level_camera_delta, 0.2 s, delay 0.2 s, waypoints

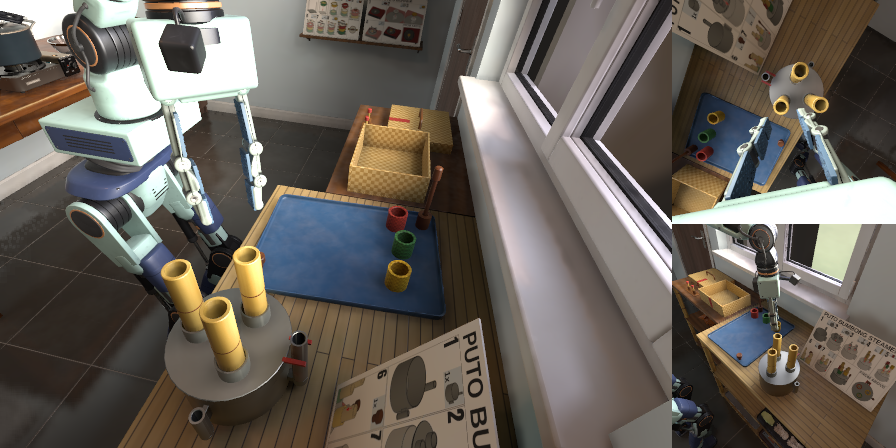R -115 241 316, 7 99 -11, -86 0 -52, 48. Base. Camera 586, 4 66 75, 100 -6 0

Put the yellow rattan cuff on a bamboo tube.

R581538544498477498519 B500500500
